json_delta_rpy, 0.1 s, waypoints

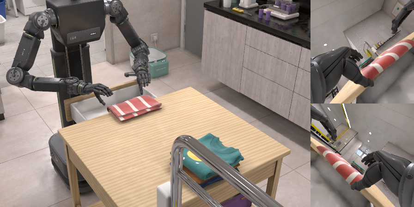R 546 -91 860, 74 35 -57, 52 24 82, 69, tips 13 -1 104, 18 80 105, 3 80 105, -11 80 102, -23 81 89. L 559 96 861, 73 -35 -59, -54 25 -80, 71, tips 13 2 104, 17 -80 105, 3 -81 105, -10 -81 102, -23 -82 89. Base. Camera 2038 -798 1776, -72 48 -50, 55 83 -1

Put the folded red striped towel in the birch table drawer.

{"right": {"position": {"x": 10.3, "y": 1.4, "z": -1.8}, "rotation": {"roll": 0.0, "pitch": 0.0, "yaw": -0.1}, "grip": 0.84, "thumb": {"thumb_x": 0.1, "thumb_y": 0.0, "thumb_z": 0.0}, "index": {"index_x": -0.1, "index_y": -0.7, "index_z": 0.0}, "middle": {"middle_x": 0.0, "middle_y": 0.2, "middle_z": 0.0}, "ring": {"ring_x": 0.1, "ring_y": -0.4, "ring_z": 0.0}, "little": {"little_x": 0.1, "little_y": 0.5, "little_z": 0.5}}, "left": {"position": {"x": -1.3, "y": -0.7, "z": -2.6}, "rotation": {"roll": -0.5, "pitch": -0.9, "yaw": 0.4}, "grip": 0.87, "thumb": {"thumb_x": -0.1, "thumb_y": 0.0, "thumb_z": 0.0}, "index": {"index_x": 0.0, "index_y": 0.2, "index_z": 0.0}, "middle": {"middle_x": 0.0, "middle_y": -0.7, "middle_z": 0.0}, "ring": {"ring_x": -0.1, "ring_y": -0.7, "ring_z": 0.0}, "little": {"little_x": -0.9, "little_y": 0.4, "little_z": 0.0}}, "base": {"forward": 0.5, "left": 0.0, "turn_left": 0.0}}
